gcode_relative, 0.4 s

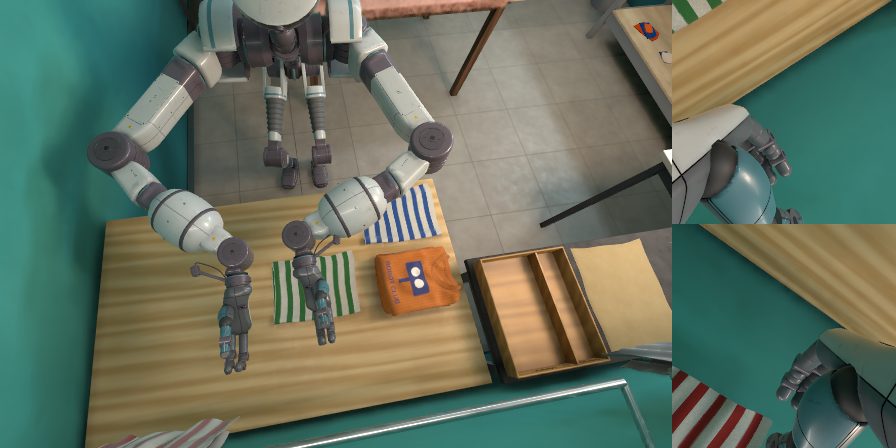R 1046 -155 1053, 82 7 57, 57 4 -82, 39, tips 21 28 153, 30 88 155, 6 88 154. L 1002 70 1047, 81 11 57, -57 -8 82, 40, tips 21 -28 153, 30 -88 154, 6 -88 155. Base. Camera 1006 69 1814, -33 6 -94, 8 100 3

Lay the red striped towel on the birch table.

T1 G91 G1 X0.0 Y0.0 Z0.0 A0.0 B0.0 C0.0 S39.5
T2 G91 G1 X0.0 Y0.0 Z0.0 A0.0 B0.0 C0.0 S40.0
M100 (base) 25.3 3.7 -9.0
